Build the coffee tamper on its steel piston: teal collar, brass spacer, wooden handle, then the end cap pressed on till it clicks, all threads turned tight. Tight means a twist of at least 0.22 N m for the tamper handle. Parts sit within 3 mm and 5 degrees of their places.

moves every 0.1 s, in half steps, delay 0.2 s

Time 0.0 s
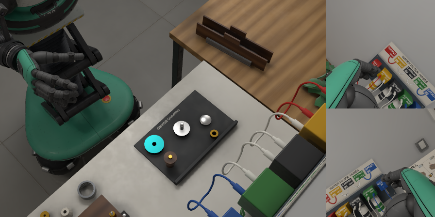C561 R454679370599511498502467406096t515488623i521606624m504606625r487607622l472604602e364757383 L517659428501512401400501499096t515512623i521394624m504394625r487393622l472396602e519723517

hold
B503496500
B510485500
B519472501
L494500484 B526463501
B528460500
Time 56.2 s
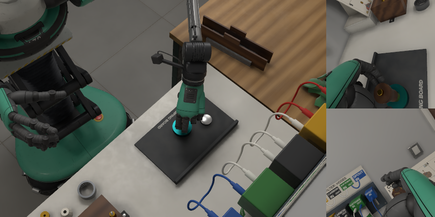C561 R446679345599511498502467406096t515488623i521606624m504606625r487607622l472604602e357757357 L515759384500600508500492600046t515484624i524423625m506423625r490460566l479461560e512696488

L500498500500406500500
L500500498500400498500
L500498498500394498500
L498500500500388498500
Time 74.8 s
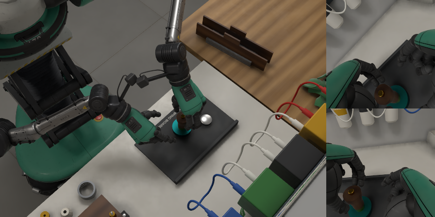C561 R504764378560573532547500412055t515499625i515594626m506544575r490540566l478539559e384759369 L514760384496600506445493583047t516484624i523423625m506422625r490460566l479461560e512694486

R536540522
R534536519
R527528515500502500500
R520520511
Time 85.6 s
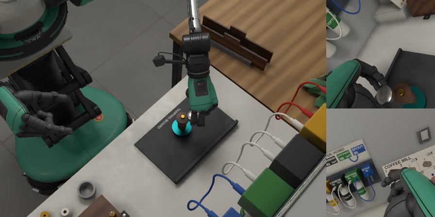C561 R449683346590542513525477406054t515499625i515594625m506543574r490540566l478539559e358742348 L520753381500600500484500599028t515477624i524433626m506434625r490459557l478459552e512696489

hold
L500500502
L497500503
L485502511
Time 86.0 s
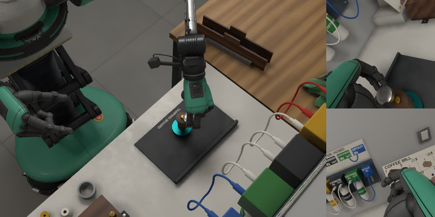C561 R449683346590542513525477406054t515499625i515594625m506543574r490540566l478539559e358742348 L519752380500600500484500599028t515477624i524433626m506434625r490458556l478458551e512696489

L478504515
L478508515
L485510511
L493512504
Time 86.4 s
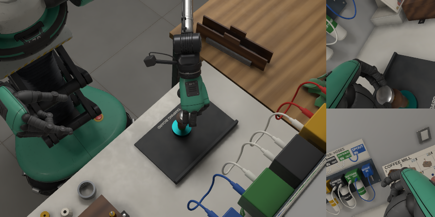C561 R449683346590542513525477406054t515499625i515594625m506543574r490540566l478539559e358742348 L515753383500600500484500599028t515477624i524433626m506434625r490458556l478458551e512697492

L498512501
hold
hold
L500504500
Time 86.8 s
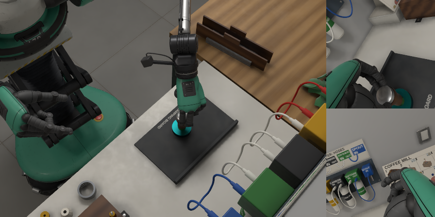C561 R449683346590542513525477406054t515499625i515594625m506543574r490540566l478539559e358742348 L514755383500600500484500599028t515477624i524433626m506434625r490458556l478458551e512698492

L500510500t503469489i498516494m499514494r500499500
L500514500t504463486i497520493m499517493e500496498
L500516500t505461484i497521492m499518492
L500518502t505460484m499518493
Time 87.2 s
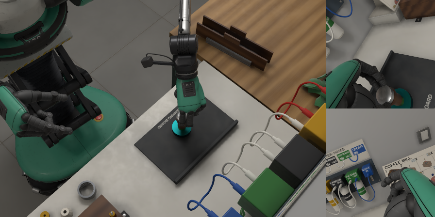C561 R449683347590542513525477406054t515499625i515594625m506543574r490540566l478539559e358742348 L514756383500600500484500599027t514476624i524434625m506435624r490457556l478458551e512697492

L500522502
Lt506462485i496520493m500517494
Lt506463485i496517494m501516494
Lt506465487i497516495m501514495
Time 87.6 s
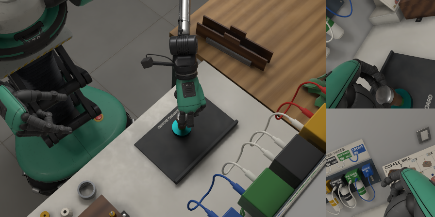C561 R449683347590542513525477406054t515499625i515594625m506543574r490540566l478539559e358742348 L514756383501600499484501599026t513476624i524435625m505436624r490457556l478458551e512697492

Lt505467488
Lt505468489i497515496m500513496
L498512501
L498504501t505469489
L498496501t504470490i498515495m500512496
L498490501t504471491
Lt504472491
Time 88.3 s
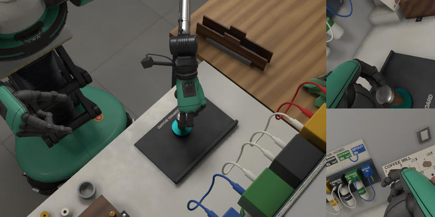C561 R449683346590542513525477406054t515499625i515594625m506543574r490540566l478539559e358742348 L515756383500600499484501599027t513476624i524434626m506435624r490457556l478458551e512697492

L498492500t503476493i498513496m500511496
Lt504474492m500512495
L500494500i497513496
Lt503473492i497514496
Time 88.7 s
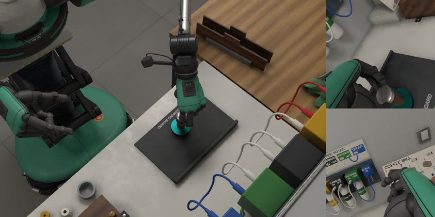C561 R449683346590542513525477406054t515499625i515594625m506543574r490540566l478539559e358742348 L514755384500600500484500599027t513477624i525434625m506435625r490457556l478458551e512697492

Lt503471491i497515495m499513495
L500498500t503470490i497516495m499514494
L500502500
L500506500
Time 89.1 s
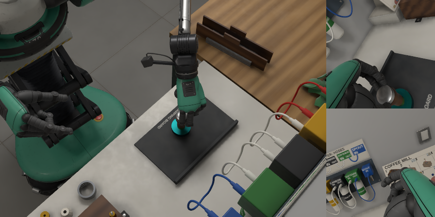C561 R449683346590542513525477406054t515499625i515594625m506543574r490540566l478539559e358742348 L514755384500600500484500599027t514476624i525433626m506435625r490457556l478458551e512697492

hold
Lt502477493i498512496m501510496
Lt502479495i498511497m501509497
hold
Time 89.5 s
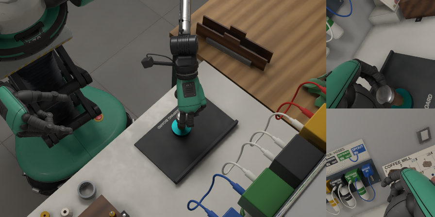C561 R449683346590542513525477406054t515499625i515594625m506543574r490540566l478539559e358742348 L514756383500600500484500599027t514476624i525434626m505435624r490457556l478458551e512697492

Lt501487497i499507498m500506498
Lt500497500i500501500m500501500
Lt500500499i500499500m499499500
Lt500500499i500498500m500499500
Lt500501500i500498500m500498500
Lt500501500i500497500m500497500
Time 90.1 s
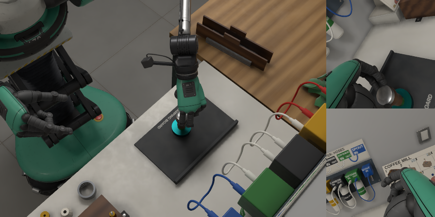C561 R449683346590542513525477406054t515499625i515594625m506543574r490540566l478539559e358742348 L514756383500600500484500599032t514479624i525432626m506433625r490457556l478458551e512697492

Lt500505500i499492500m500492500r500501502l500501502
Lt501509500i499488500m500487500r500501504l500501503
Lt501513500i499485500m500484501l501502506
Lt501512500i500487500m500486501r500501506l500501504
Li500492500m500491500l500500503
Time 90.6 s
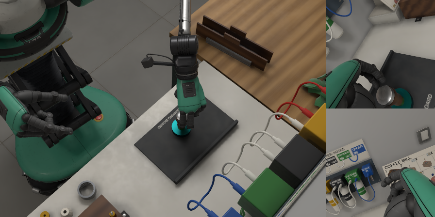C561 R449683346590542513525477406054t515499625i515594625m506543574r490540566l478539559e358742348 L514756383500600500484500599050t514486624i524421626m506422625r490458559l478459553e512697492

Lt500503500r500501504l500500502
hold
Lr500500502
Lr500500501l501500501
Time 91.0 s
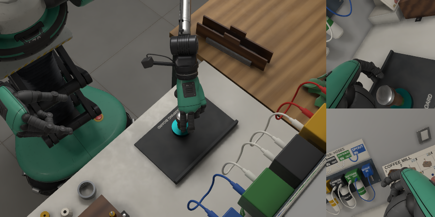C561 R449683346590542513525477406054t515499625i515594625m506543574r490540566l478539559e358742348 L514756383500600500484500599070t514496624i524411626m506411625r490459565l478460558e512697492

hold
hold
Ll500501501
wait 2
L498492501
L498472501
L497448505497500497500
L487430517491500494500
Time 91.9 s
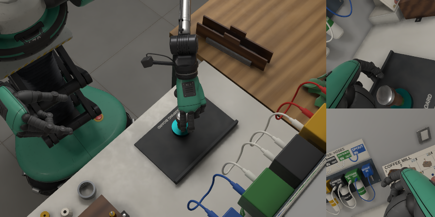C561 R449683346590542513525477406054t515499625i515594625m506543574r490540566l478539559e358742348 L514754384500600500484500599070t514496624i524411626m506411625r490460566l478461560e512697492

L473426532485500488500
L463432546476500481500
L460444550474500481500
L466458543477500484500
